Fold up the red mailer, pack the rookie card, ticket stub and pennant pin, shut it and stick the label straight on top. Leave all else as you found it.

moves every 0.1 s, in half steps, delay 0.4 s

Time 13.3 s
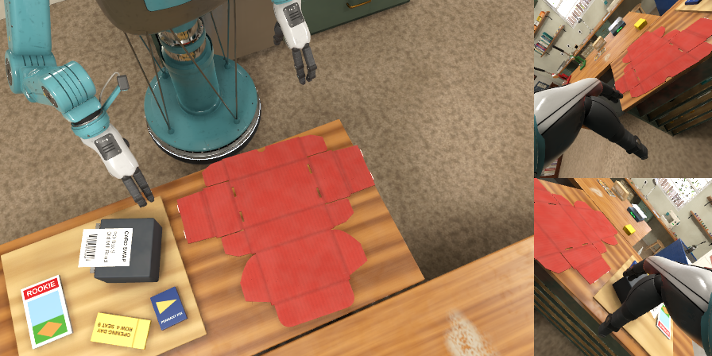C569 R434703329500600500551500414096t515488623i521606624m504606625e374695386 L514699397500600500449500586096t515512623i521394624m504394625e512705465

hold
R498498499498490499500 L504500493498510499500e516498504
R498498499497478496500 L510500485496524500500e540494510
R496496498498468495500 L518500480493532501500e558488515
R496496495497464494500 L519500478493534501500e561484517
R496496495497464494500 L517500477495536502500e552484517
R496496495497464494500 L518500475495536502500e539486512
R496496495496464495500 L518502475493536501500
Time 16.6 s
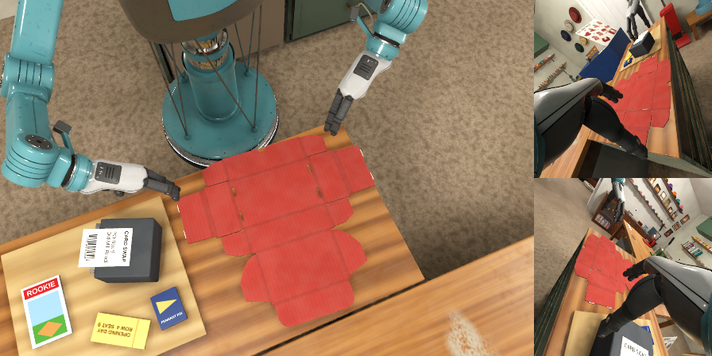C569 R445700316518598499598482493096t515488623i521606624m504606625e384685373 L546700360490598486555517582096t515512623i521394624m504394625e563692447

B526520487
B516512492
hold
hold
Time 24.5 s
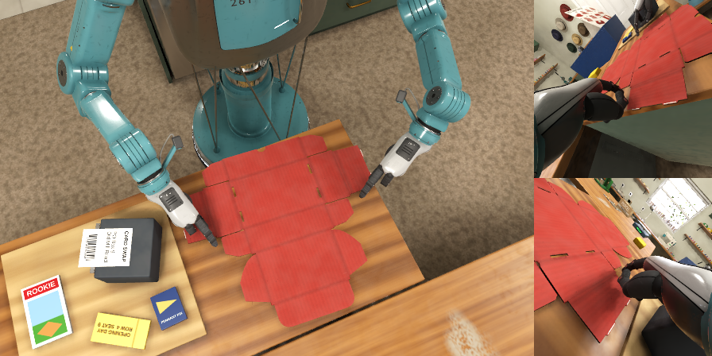C569 R460732310510599486559483421000t533578595i529610621m505541564e397704391 L567732337489598486561517577000t533422594i529390621m505459564e590698431

L500504500
hold
Ri500499501
Ri499498501 Li500501501
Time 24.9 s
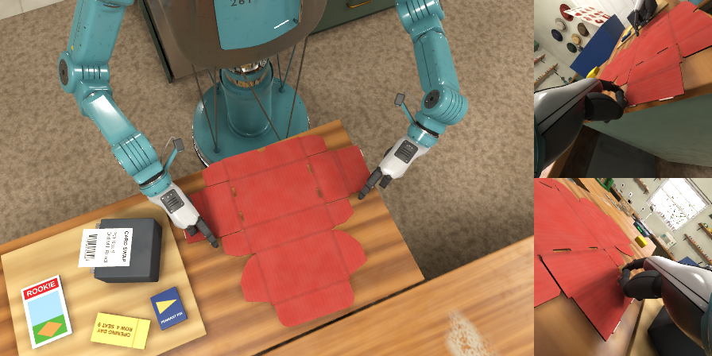C569 R460734310510598486559482421000t533578595i529611621m505541564e397704392 L567734337489598486561518577000t533422594i529390621m505459564e590699431

hold
R501504503 L499502502
R504504508 L496504505i501501501
R504502512 L495504507
R505502515 L495504509i501501500
R512502515i501497501 L502504513i501500500
R521502514 L513502517
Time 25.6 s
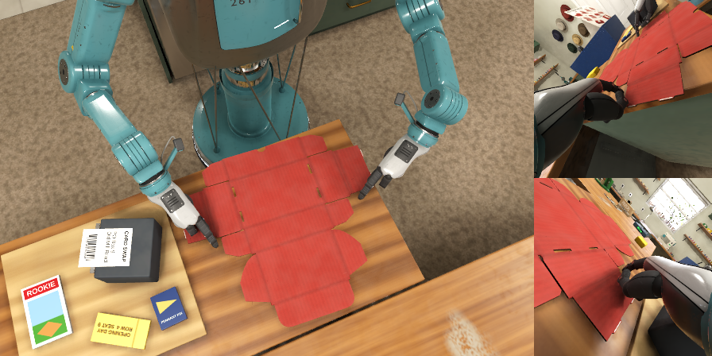C569 R460734311511598485559482421000t533578595i528611621m505541564e397705392 L566734338489598486561518577000t533422594i528389621m505459564e590699432

R529502515 L526502522i501503501
R534502517i502497501 L534502525i500503501
R542504519 L537502528
R546504521 L542502530i499504501
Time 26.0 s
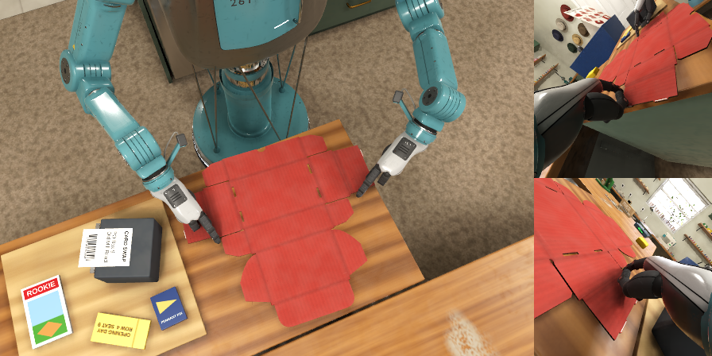C569 R463734314511598486559482421000t533578595i528610621m505541564e398706394 L567734340489598486561518577000t533422594i529387620m505459564e591699434

R549502524 L544502531i499504501
R547502523 L544502531i499505502
R546502521 L540502531
R544504520 L539500529i500499500
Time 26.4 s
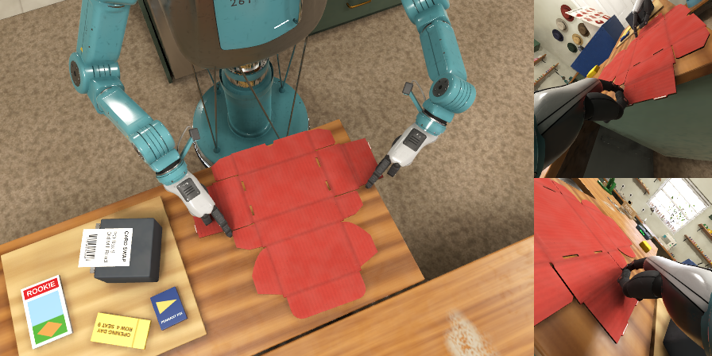C569 R470734317511598485559482421000t533578595i528610621m505541564e404709395 L574734346489598486561518577000t533422594i530388620m505459564e595698440

R540504519i502498501 L534500525
R534504517 L530500522
R524500509 L521496514
R509492499i501497500 L512490502
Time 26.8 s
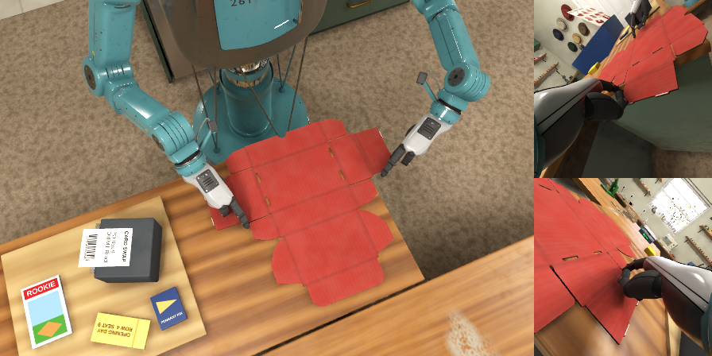C569 R479734322511598486559482421000t533578595i529610621m505541564e410712396 L583735353489598486561518577000t533422594i529392622m505459564e598696447

R509486499502492501500 L488482504498506499500
R524480509500478500500i500499500 L457478525495512496500
R539478521500468500500i499502500 L433478544492518493500
R546480525500464500500 L422478551490520492500
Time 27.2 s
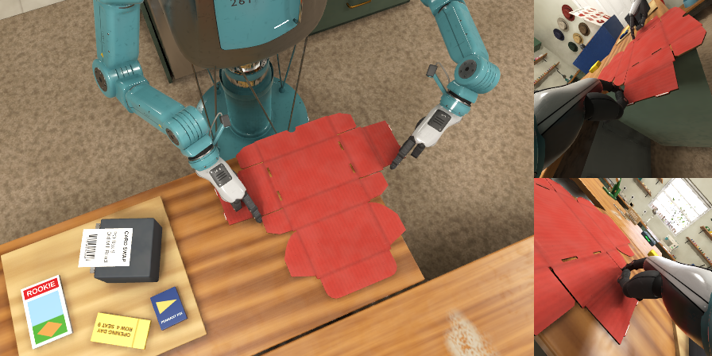C569 R484734324510598486559482421000t533578595i530609622m505541564e414713396 L587734356489598486561518577000t533422594i529390622m505459564e600695449

R550484527500464500500i499502500 L418482551490520492500
R553488525500464500500e515494469 L415486552491520495500
R554492526500462500500e522496470 L415490554491520495500
R559500525501462498500 L413496554490522492500
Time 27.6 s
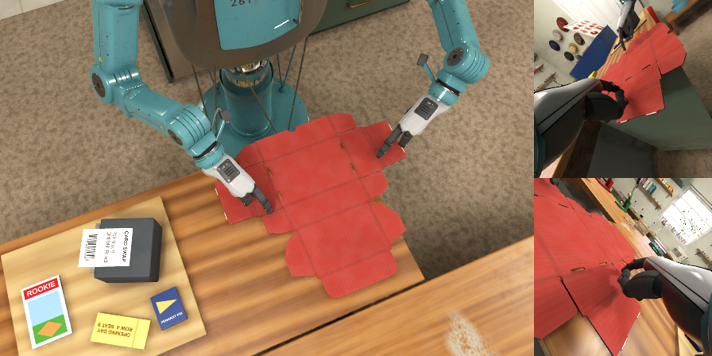C569 R492729328513598489575483437000t533578595i529609622m505541564e413711390 L573729364493598481571518568000t533422594i529390622m505459564e601695456

R558506521501462498500 L414502550490522492500
R557510518502462501500 L417506547491522495500
R551510516500464500500 L426508541491520495500
R547510513501466498500 L434508536491518495500
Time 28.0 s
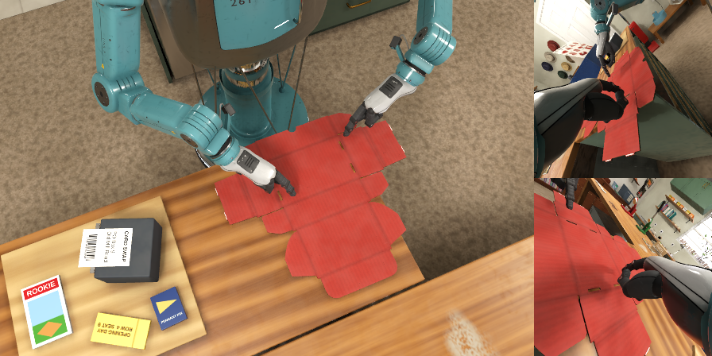C569 R503728333515598492588483456000t533578595i529610622m505541564e417710384 L557727373495597476580518557000t533422595i529390622m505459564e599696463

R533508508501476498500 L453506525493514495500
R516504504500488500500 L479502512
hold
L500500500
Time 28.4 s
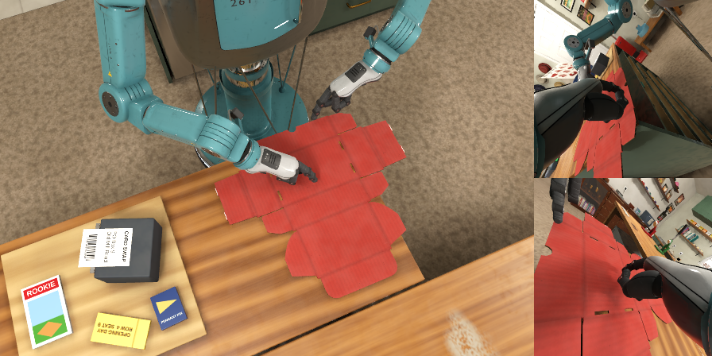C569 R514730337517599496597483481000t533578595i529610622m505541564e423708376 L541728381496595470588517543000t533422594i529390622m505459564e595699467

Le493504502
hold
hold
R500510500 L502528494500504500500
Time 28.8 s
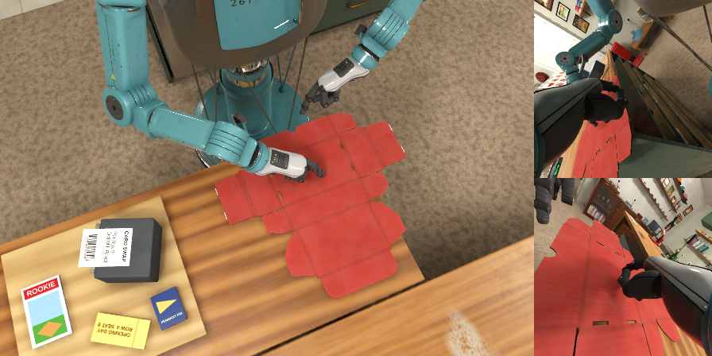C569 R516731338517599497598483486000t533578595i529610622m505541564e425707375 L538728383496595469590517540000t533422594i529390622m505459564e594700467

R500518500 L504550489500506500500
R500522500 L503540491
R500522500 L502514494
R498524499i500501499 L503506492
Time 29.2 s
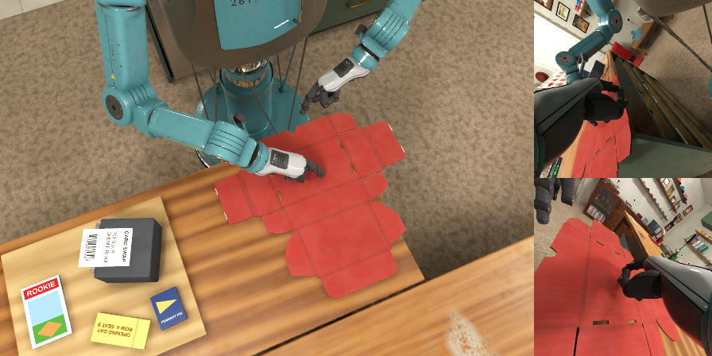C569 R516731338517599497598483486000t533578595i529610622m505541564e425707375 L538731382495595469590517539000t533422594i529390622m505459564e593700467

R498530499 L506508483
Ri499498501 L509508476
R499522502i499496502 L509504476
Ri499495502 L506500483
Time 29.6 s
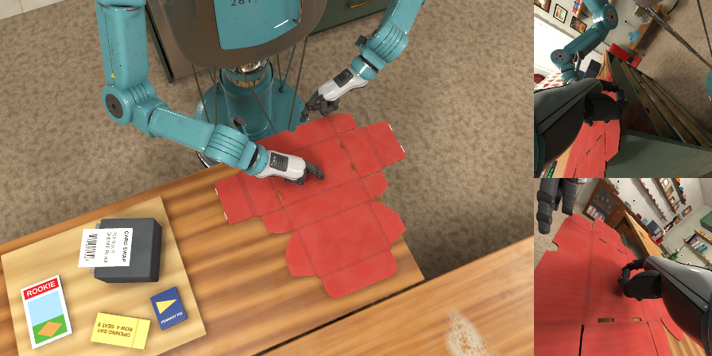C569 R516734338519598497597481486000t533578595i529612620m505541564e424708377 L539736381495595469591517538000t533422594i529390622m505459564e593701466

Ri499492503 L503498491
Ri500491504 L505492493i497500500
Ri500489505 L505484493
Ri500488505 L505476491i496500500
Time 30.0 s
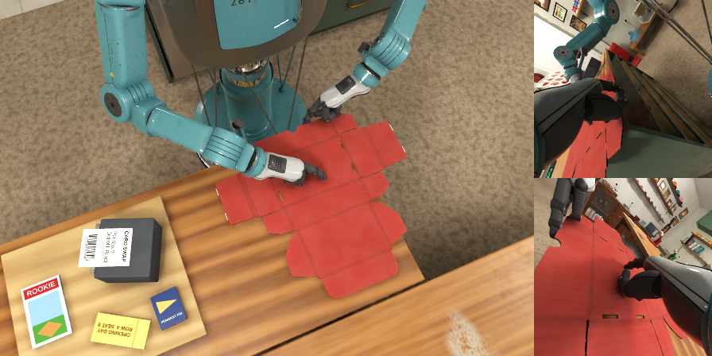C569 R516736338521598497597479486000t533578595i529618617m505541564e423708378 L540737377495595470591517537000t533422594i531390622m505459564e592702463

Ri500486506 L503474491
R497516501i501485506 L504470489i495499499
Ri501484506 L505468485
Ri501483507 L507466479
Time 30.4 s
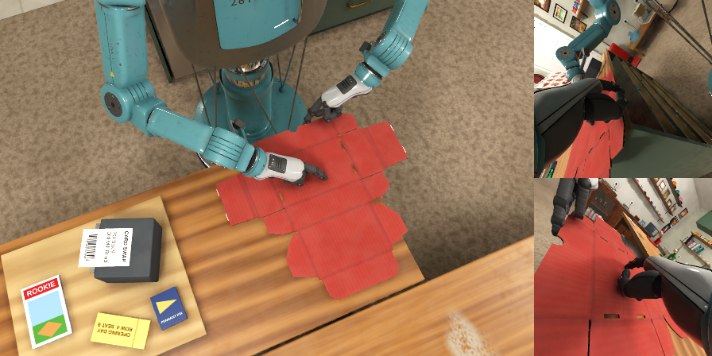C569 R516736338521598497597479486000t533578595i528619617m505541564e424708378 L540734377495595470591517537000t533422594i531391622m505459564e593701462

Ri501482507 L509468476i494499500
Ri501481507 L511470470i494498500
Ri501480507 L512474468i493498500
Ri500479507 L510480465i494499500
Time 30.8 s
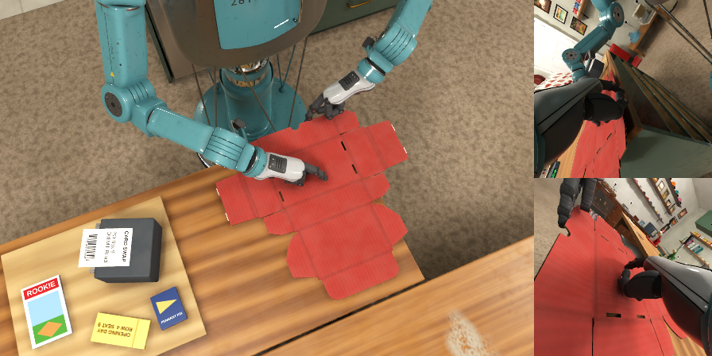C569 R516735337521598497596478485000t533578595i528618617m505541564e424708378 L541728375495595470592516536000t533422594i531391621m505459564e595700459

Ri500478507 L511484470
Ri500477507 L499486502
Ri500476507 L489488536i498499500e502502530
Ri500476507 L494490557e507496551
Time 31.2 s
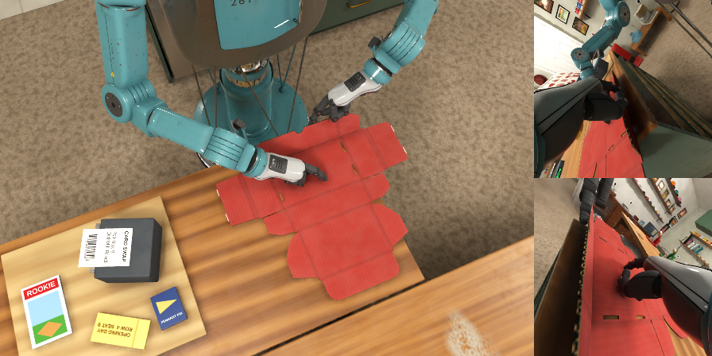C569 R516736337521598497597478485000t533578595i529616618m505541564e424708378 L543724370495595470591517537000t533422594i527390621m505459564e595700453

Ri499475507 L511492557502498501500i499499499
Ri499474507 L547488530509492505500i502500500
Ri499474507 L578486496517484511500i504501500
Ri498473507 L590490462521478512500
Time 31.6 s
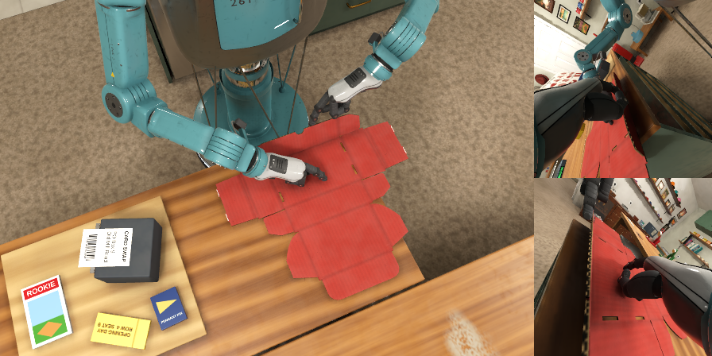C569 R516735337522598497596478485000t533578595i529614619m505541564e424709377 L542721375495595469591517538000t533422594i525389621m505459564e596699457

Ri498473507 L585498441521478512500
Ri498473506 L572504435521480512500
L557506442519482511500
L534504465512488507500
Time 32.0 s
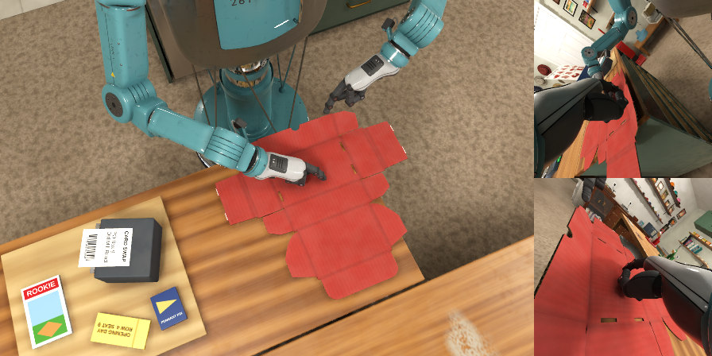C569 R517735337522597497596478485000t533578595i529612621m505541564e424709377 L555719377492597478586518548000t533422594i528390621m505459564e602693462

L511500487
Ri498473505
hold
hold
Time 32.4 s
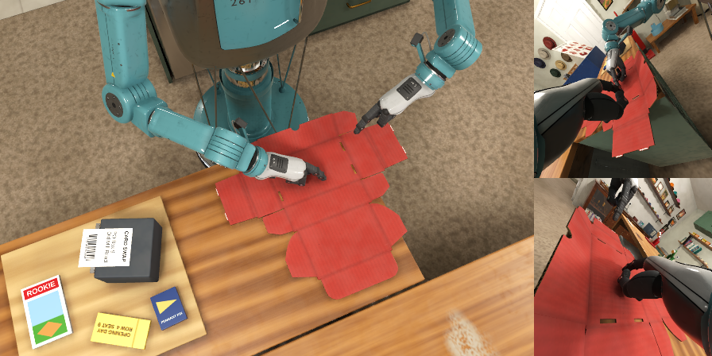C569 R517735337522597497596477485000t533578595i529611621m505541564e424709377 L567720366486598489578518560000t533422594i529391621m505459564e603692452

hold
Lt496495493i493500501m500502505
Lt496494493i495484492m500501506
Li498485492m500501506
Li501488493m500502505
Li502489492m500503504
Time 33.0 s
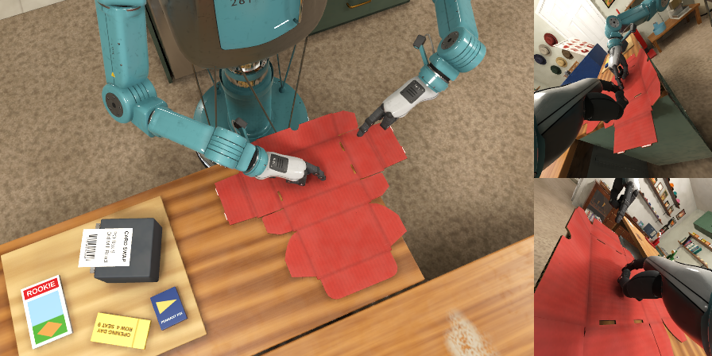C569 R517735337523597497596477485000t533578595i529610621m505541564e424709377 L568719366486598489577518561000t532422594i528390621m505460564e603692452

Li501488491m500503504
Ri498475505 Li501489491m500502504
Li501490491m500502504
Li501492492m500502503
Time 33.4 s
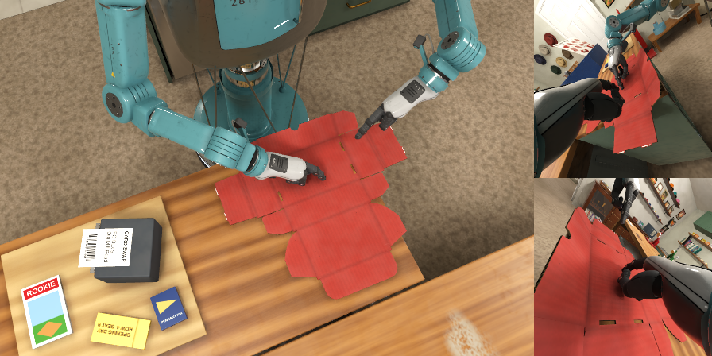C569 R517735337523597497596477485000t533578595i529609621m505541564e424709377 L568719366486598489577518561000t529416588i525375614m505462572e603692452

Li501494493
Li500496495
Li500497495
Li500495494
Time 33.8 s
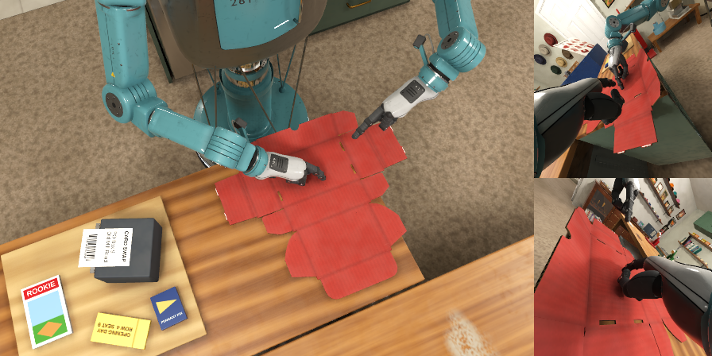C569 R517735337522597497596477485000t533578595i529610621m505541564e424709377 L568719366486598489577518561000t529416588i526359601m505466577e603692452

R489522502 L524506494500498500500
R489518502 L562516486500496500500i501497496
R490512503 L594526474499494502500i501500500
R493508502i497478504 L602534464i500501502
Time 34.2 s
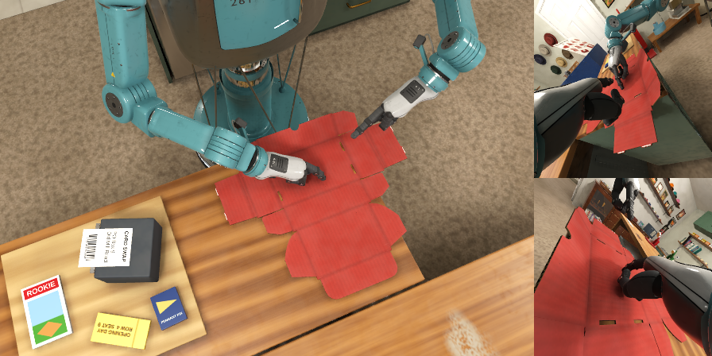C569 R517735337522597497596477485000t533578595i529610621m505541564e424709377 L568719366486598489577518561000t529416588i526357598m505466578e603692452

R493506502 L587538446497496501500i500502502
R494504500i497481503 L567544426497494501500i500501500
R480494514502502507500i498486502 L543546416497494501500i500498497
R460476539501506504500i498489501 L524544417498494499500
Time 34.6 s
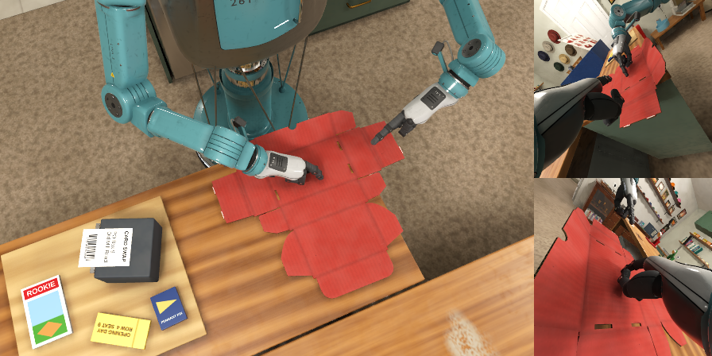C569 R516733338521598497597479486000t533578595i529603624m505541564e424708377 L584724362485598488575519563000t529416588i527354595m505466578e604691450

R443468563499508502500i500498500 L509532439
R435468574500508500500i501511498e435504555 L502514471
R437484575500510500500i502519496
R445504570501510498500i502517496 L498502499500498500500
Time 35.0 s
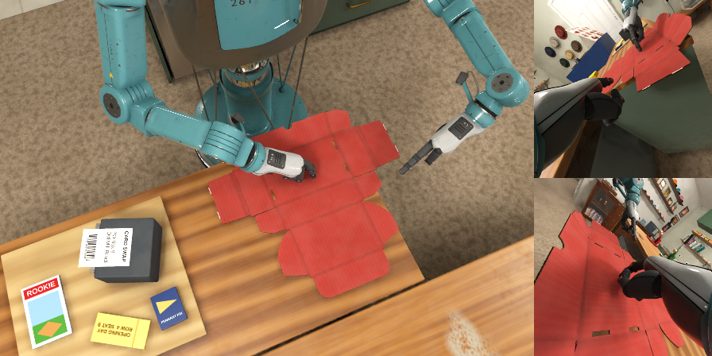C569 R512731341519598497597481484000t533578595i526588626m505541564e420708378 L595733346484598486573521565000t529416588i527357598m505466578e600690433

R461518556501506498500
R478520537i501505499
R490518522
R495518515i500501500
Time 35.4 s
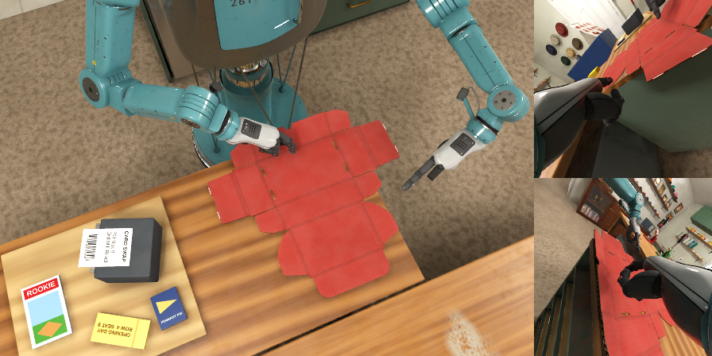C569 R499727356520598495595479477000t533578595i528605623m505541564e406709391 L596735343484598486572521566000t529416588i527356597m505466578e599690429

R495520513 L500500500
R496522511
R497524508 L488500491500502500500
R499524504 L463500478500508500500
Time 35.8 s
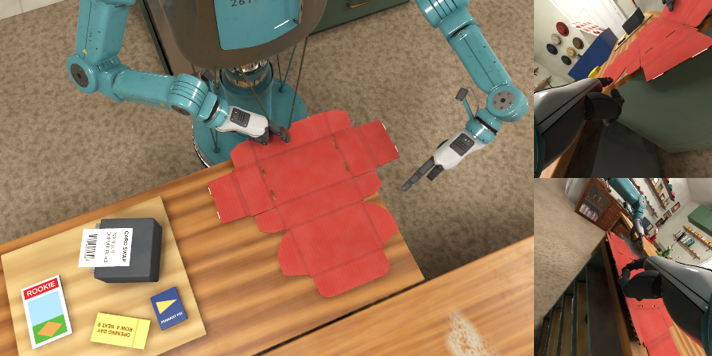C569 R496731362520598495595479476000t533578595i529610622m505541564e401708398 L596735343484598486572521566000t529416588i527356597m505466578e599690429

R500520500499500502500 L446500468500512500500
Ri501497501 L439500463500514500500
R500512500 L439500463500512500500
Ri500496501 L439502463500512500500
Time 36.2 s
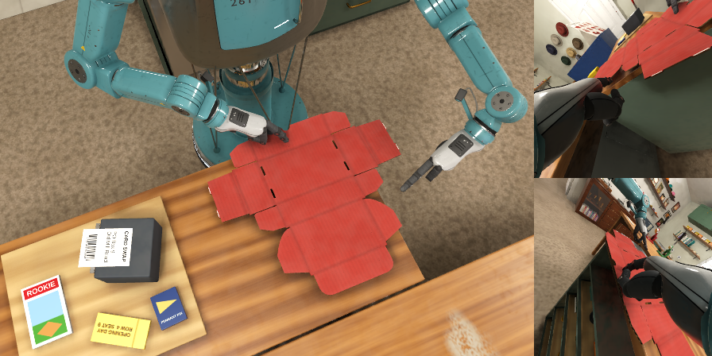C569 R495735363521598495595478476000t533578595i528612621m505541564e400708401 L592735341484598486573521565000t529416588i527356597m505466578e597690427

Ri500495501 L446500472496510505500
Ri500495502 L456500486488506517500
L464500500482502526500i500497496
Ri500495502 L467500503482502527500
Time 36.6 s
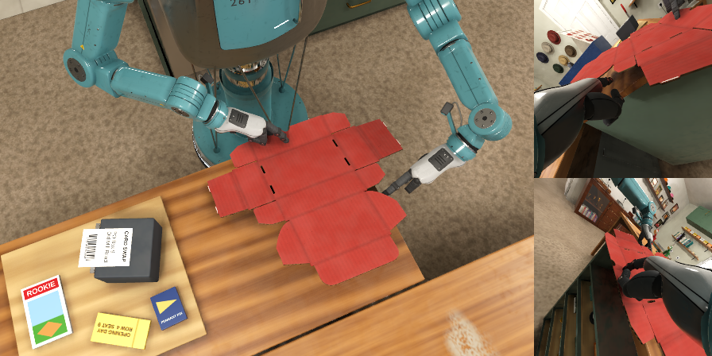C569 R495735363522597494594477476000t533578595i529612620m505541564e399708401 L580735333483598488579521558000t529416588i527356597m505466578e591689418

Ri500494502 L466498500482502527500i500498497
L464498500483500530500i500498497
R498506499 L470498500486500522500i500498498
R498500499i500494503 Li501497495
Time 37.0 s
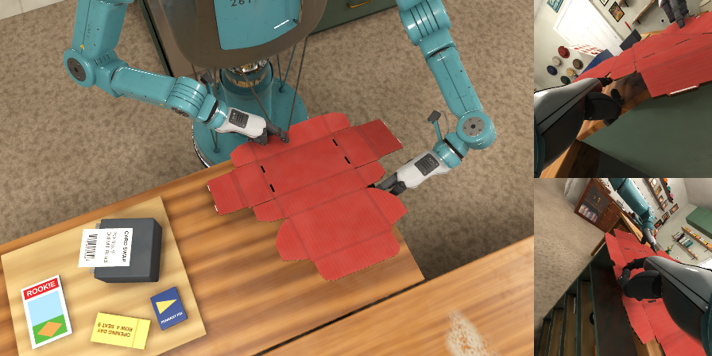C569 R496735363522597494594477476000t533578595i529612620m505541564e399708401 L571735331468592478577538552000t529416588i527355596m505466578e588693418

R500494500 Li502496494
R501488498i500493503 L498500499500500500500i503497494
R504480499501508503500 Li501501500
R513472500501520503500 L500500500i500506507
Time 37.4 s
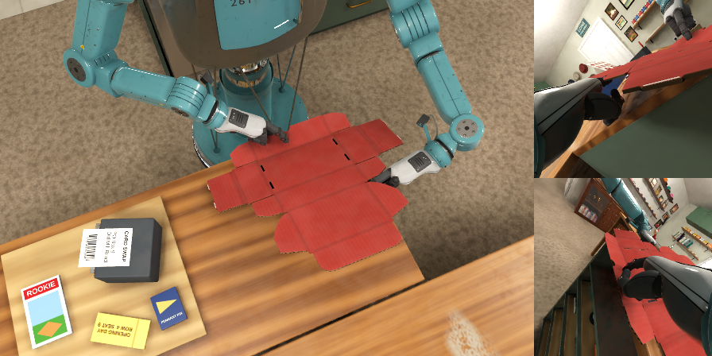C569 R495734363522597495595478476000t533578595i529611621m505541564e399708401 L565734330455584470570554547000t529416588i527354593m505466578e584697420

R520468499501530503500i500502499 Li498508510
R525468494501534503500i500505498 Li498504507
R531476490501534503500 Li497504506
R536486488499534502500 Li497503504
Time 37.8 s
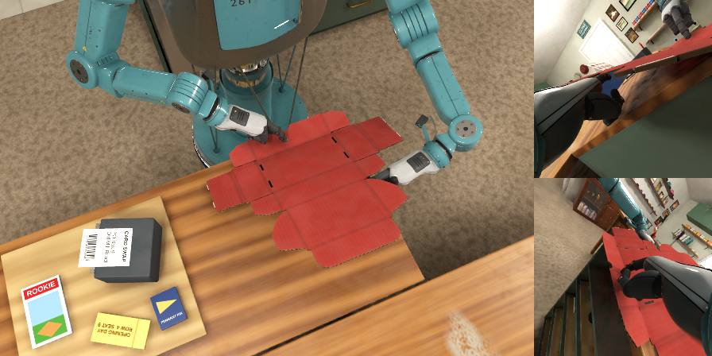C569 R496731363520598494593479470000t533578595i529605623m505541564e403710402 L564734330455584470570554547000t529416588i528354592m505466578e584697420

R537496486499534502500 Li498501500
R537502486501536503500e566514511 Li500496494
R536506488502534501500e554508498 Li502496494
R536508489500532500500e543504492 Li504494491
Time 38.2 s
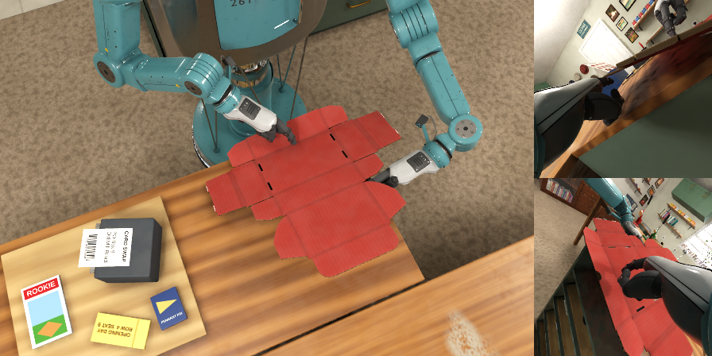C569 R503726361516598490583481448000t533578595i529609621m505541564e417715407 L564734330455584470570554547000t529416588i525360602m505466578e584697420

R525516494499524502500e521500488 Li504495494
R513526498e492498480 Li503498499
R503538499500502500500e471496475 Li501504506
R499544497e471496479
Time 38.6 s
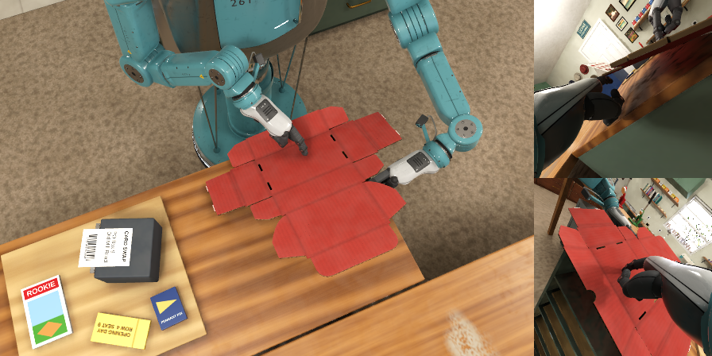C569 R510727359512598488568483429000t533578595i529609621m505541564e429717408 L564734330455584470570554547000t529416588i526357596m505466578e584697420

R498550499e479498493 Li500505506
R500552500e489498500 Li500501501
R499548502i501495502 Li500495495
R497536501i501490504 Li500491490
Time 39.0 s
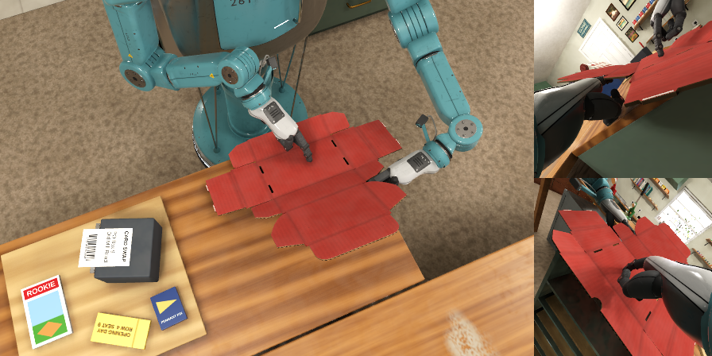C569 R512731358514598485564480426000t533578595i528613620m505541564e426717404 L564734331455584470569554548000t529416588i527359600m505466578e584697419

Ri502487506 Li500492491
Ri502485507
Ri502484507 Li501496494
Ri502485506 Li502496494
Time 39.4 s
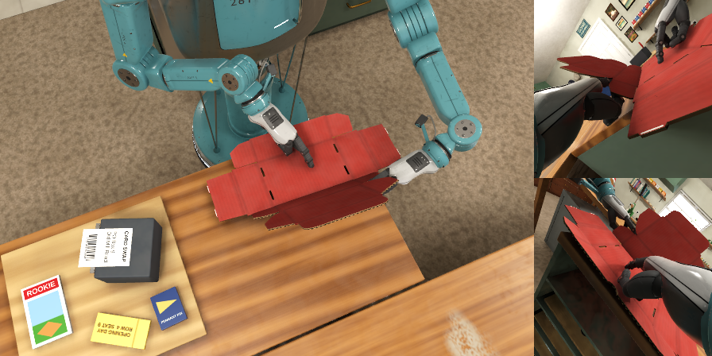C569 R512736358516597483563477426000t533578594i527620616m505541564e423716405 L564735331455584470570554547000t529416588i526360601m505466578e584697420

Li504496494
Ri502484506 Li505496494
Ri502483506 Li505496494
Ri502484506 Li504496494
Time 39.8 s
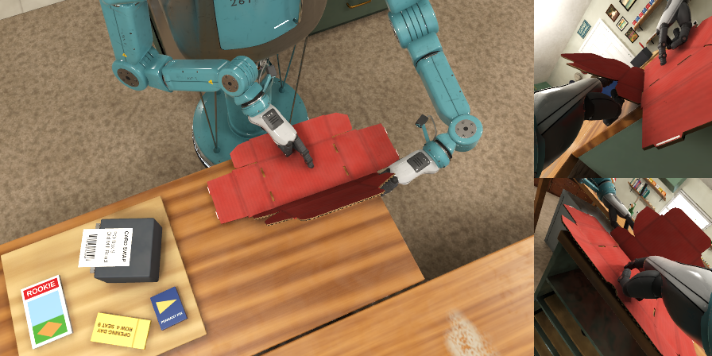C569 R512736357516597483563477426000t533578594i529618618m505541564e423716405 L564734330455584470570554547000t529416588i526357597m505466578e584697419

Ri501483506 Li501496494
Ri501482506 Li499495494
Ri501481506 L500498500500502500500i497495493
Ri500480506 L499496502502510494500i496496493
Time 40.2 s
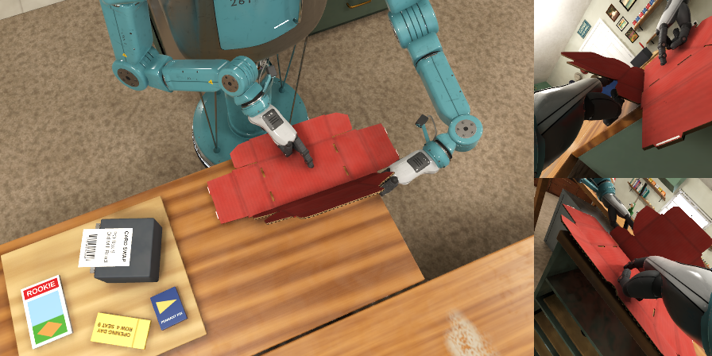C569 R512736357516597483563477426000t533578594i530617618m505541564e423716405 L564734330455584470569554547000t529416588i529355596m505466578e584697419

Ri500480506 L499492504504516489500
Ri500480506 L497490503507518488500i499500500
Ri500480507 L496490505507520488500i503507509
Ri500479507 L497486509505518487500i507511513
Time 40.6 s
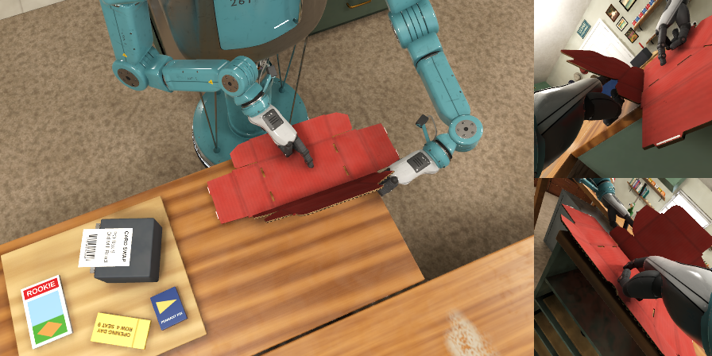C569 R512736357516597483563477425000t533578594i530615619m505541564e423716405 L564734331455585472571553546000t529416588i525351590m505466578e584696418

Ri500478507 L498484516505516485500i510512513
Ri499475507 L499482521505516485500i510511510
Ri499474507 L497482520505516485500i507506506
L496482528505518481500i502499499
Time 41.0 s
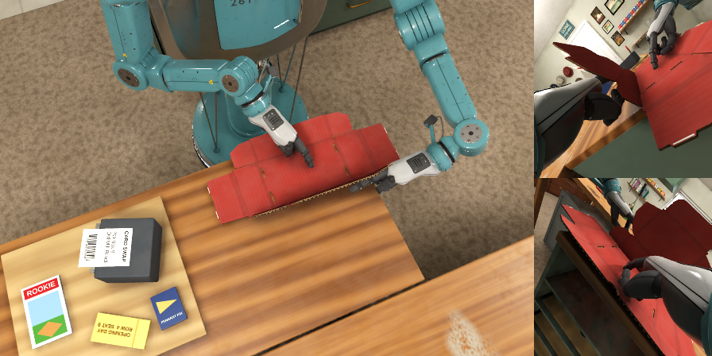C569 R513736357516597483563477426000t533578595i530615619m505541564e423716405 L564731332459589481581545538000t529416588i525357597m505466578e585691414

Ri498473507 L495484538506520477500i496492493
Ri498472507 L491494548506516479500i491488487
L488504551504508484500i490489486
Ri498473506 L485518548i494494492
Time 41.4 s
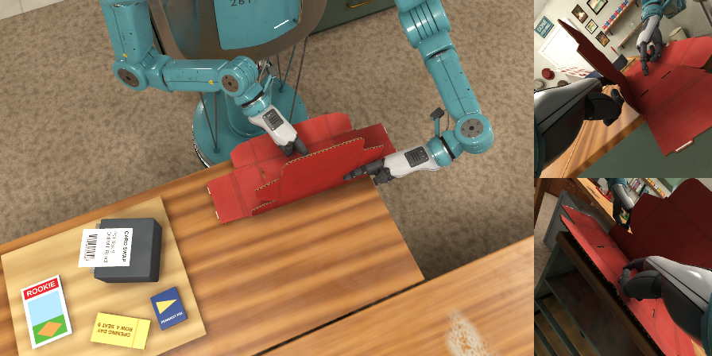C569 R513736357516597483563476426000t533578595i530613620m505541564e423716405 L563728337469594489589533530000t529416588i531364605m505466578e588690415

Ri498473506 L486526540501502498500i503496494
Ri498472506 L492520523i513496494
Ri497472506 L498506506i513496494
L512482485500496500500i513497494
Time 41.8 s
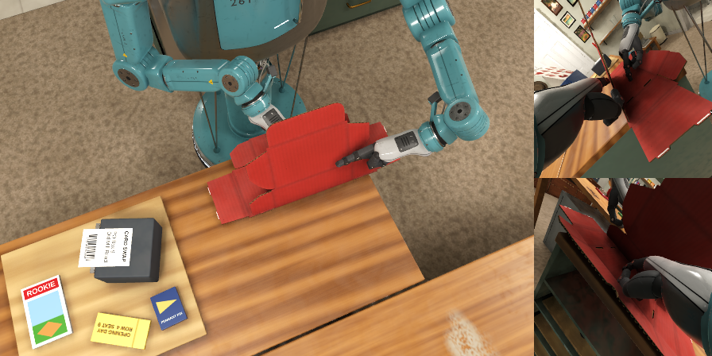C569 R513735357517597483563476426000t533578595i530612621m505541564e423716405 L561728347480598494594521525000t529416588i517354593m505466578e591693422

Ri497472506 L526466465500492500500i513497494
Ri497471506 L537464443500492500500i511499496
L543476435i505499498
R493530508 L540492455498486499500i496501502
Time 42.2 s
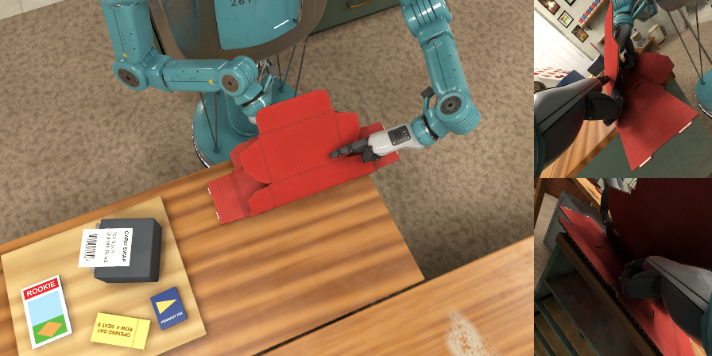C569 R513735357517597483563476426000t533578595i529611621m505541564e423716405 L561729349480598495594521527000t529416588i528350589m505466578e592694425

Ri497471505 L531506484497474501500i487503505
Ri497471505 L527514501497468503500i487507511
L529512502496468505500i487511512
Ri498471505 L556516499499480502500i493511512
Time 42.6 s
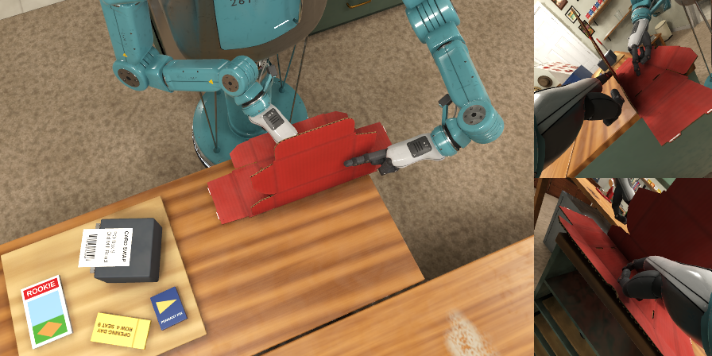C569 R513735357517597483563476426000t533578595i529611621m505541564e423716405 L569724338480598493592522533000t529416588i535350587m505466578e591687415

Ri498471505 L584518498500492500500i502503503
Ri498470505 L592514505i506497497
L581506518i507495495
L553488536500494500500
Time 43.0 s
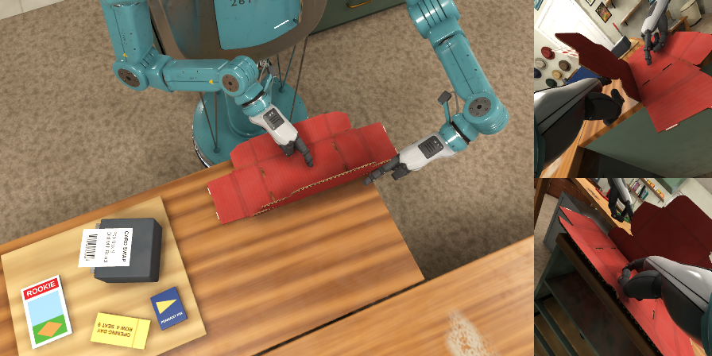C569 R513735357517597483563476426000t533578595i529611621m505541564e423716405 L577727339479597488583524550000t529416588i519361601m505466578e594690422

L526474552500488500500e536510572
L511468564500486500500
L506466560500488500500
L502478537
